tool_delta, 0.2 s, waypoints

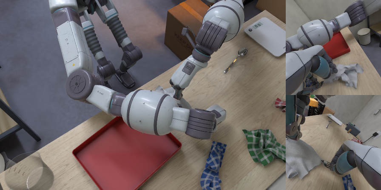R 255 919 389, 1 100 0, 79 -1 61, 0, tips 20 48 154, 28 59 152, 7 53 148. L 140 838 505, 0 100 0, 62 0 79, 0, tips 15 -61 148, 30 -52 151, 5 -67 156. Base. Camera 1790, 0 87 50, 100 0 0

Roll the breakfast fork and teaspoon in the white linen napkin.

R494497529501501500500t505536484i501484492m500502502 L493498501500500502501t509480491i498513493m502515492 B500500500
